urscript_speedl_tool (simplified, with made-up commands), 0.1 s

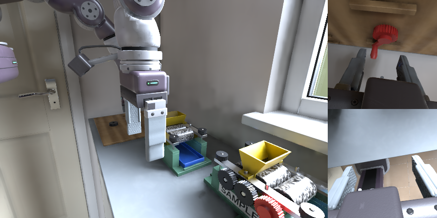R -39 137 273, 0 100 1, 47 1 -88, 94. L -178 242 826, -24 71 66, -94 -1 -34, 53. Base. Camera 304, 0 28 96, 100 0 0

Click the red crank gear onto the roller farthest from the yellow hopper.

right: speedl(in_tool([0.000, 0.000, 0.000, 0.00, 0.00, 0.00]), a=5)
right: rq_move(0)
left: speedl(in_tool([0.033, -0.002, 0.030, -0.01, -0.03, -0.05]), a=5)
left: rq_move(112)
set_base([0.000, 0.000, 0.00])
